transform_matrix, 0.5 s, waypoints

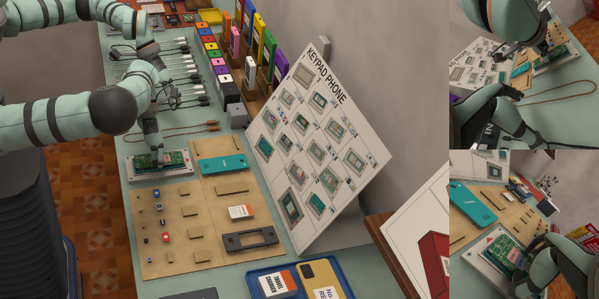R 506 -152 27, 6 -1 -100, -4 -100 1, 27, tips 13 12 91, 13 66 91, 6 38 53. L 546 36 72, 0 0 -100, -57 82 0, 81, tips 13 10 103, 18 -89 104, 3 -90 105. Base. Camera 396 -1106 922, 21 71 -67, 97 -25 4
right matrix: 0.997 -0.039 0.059 0.506 -0.038 -0.999 -0.010 -0.152 0.059 0.007 -0.998 0.027; gripper: 0.027; thumb: 0.013 0.012 0.091; index: 0.013 0.066 0.091; middle: 0.006 0.038 0.053
left matrix: -0.823 -0.569 0.001 0.546 -0.569 0.823 0.000 0.036 -0.001 0.000 -1.000 0.072; gripper: 0.081; thumb: 0.013 0.010 0.103; index: 0.018 -0.089 0.104; middle: 0.003 -0.090 0.105
base: 0.000 0.000 0.000

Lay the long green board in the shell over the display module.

right matrix: 0.995 -0.048 0.088 0.505 -0.048 -0.999 -0.003 -0.151 0.088 -0.001 -0.996 0.022; gripper: 0.012; thumb: 0.013 0.018 0.090; index: 0.014 0.061 0.090
left matrix: -0.823 -0.569 0.001 0.546 -0.569 0.823 0.000 0.036 -0.001 -0.001 -1.000 0.072
